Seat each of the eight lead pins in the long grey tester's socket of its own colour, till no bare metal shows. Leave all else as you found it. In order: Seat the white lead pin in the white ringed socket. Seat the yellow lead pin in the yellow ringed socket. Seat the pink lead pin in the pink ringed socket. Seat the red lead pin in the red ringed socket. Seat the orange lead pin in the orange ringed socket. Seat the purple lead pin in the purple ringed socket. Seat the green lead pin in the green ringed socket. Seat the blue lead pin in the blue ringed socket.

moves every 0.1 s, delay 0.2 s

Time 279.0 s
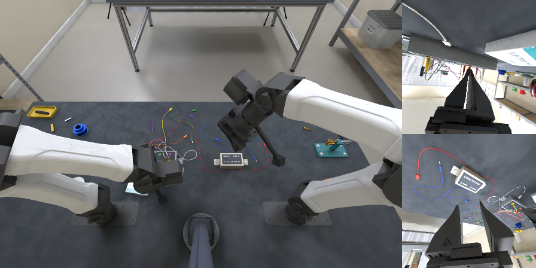C554 R530631333474594523434500425044 L455649329472552581406500467004 E500554

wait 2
L496512492493498500510
L498503499499500501500
L499499502501501501500
L500500502
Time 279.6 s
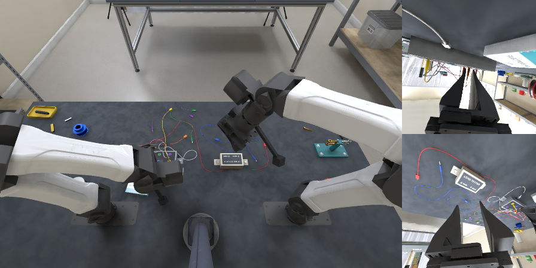C554 R530630333474594523434500425044 L455649329472552581406500467014 E500554

L500501501500500500500
hold
L499501500
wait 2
L501494498
L503486495498500500500
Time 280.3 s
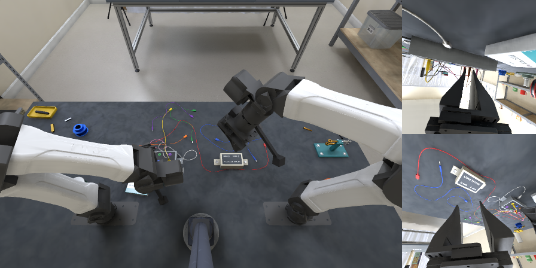C554 R530630333474594523434500425044 L455649329472551581405500468014 E500554

L503472496492496504500
L503463500484492507500
L499469512474487509500
L493483523466484509507
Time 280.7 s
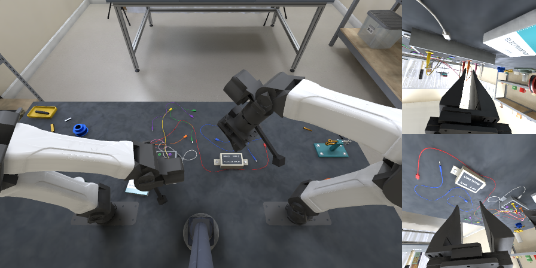C554 R530630333474594523434500425044 L455642329467556576407492465014 E500554

L488499533459484505500
L488507537456484500500
L489511539456485493500
L491514538458485487500
